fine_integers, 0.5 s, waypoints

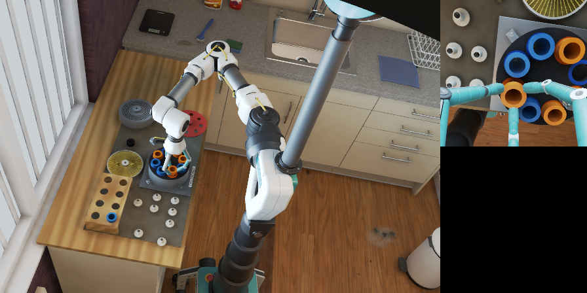R 315 -252 119, -1 0 -100, -53 -85 1, 32, tips 0 -22 198, 19 11 199, -20 11 199. Base. Camera 387 828 1610, -14 -62 -77, -99 5 14
31501,-25197,11932,30171,-8589,-64,3153,0,-2200,19784,1890,1081,19859,-1972,1130,19850,0,0,0

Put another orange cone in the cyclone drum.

31487,-25207,10356,30227,-8602,24,3596,0,-2513,19807,2092,1253,19881,-2119,1233,19869,7,-4,2
